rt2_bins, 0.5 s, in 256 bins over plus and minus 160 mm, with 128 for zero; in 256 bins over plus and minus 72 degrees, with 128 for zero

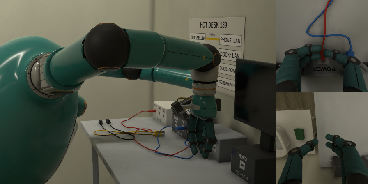R 414 -418 155, -1 0 -100, -2 100 0, 19, tips 0 -18 145, 12 17 147, -12 17 147. L 596 -26 37, -6 1 -100, 6 100 0, 3, tips 0 11 129, 12 -9 131, -12 -8 130. Base. Camera -21 -1316 471, 28 95 -17, 96 -28 0

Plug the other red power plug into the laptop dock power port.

0 128 128 128 128 128 128 216 128 128 128 128 128 128 128 128 128 122 128 128 128 128 128 255 128 128 128 128 129 127 128 128 128 128 128 128
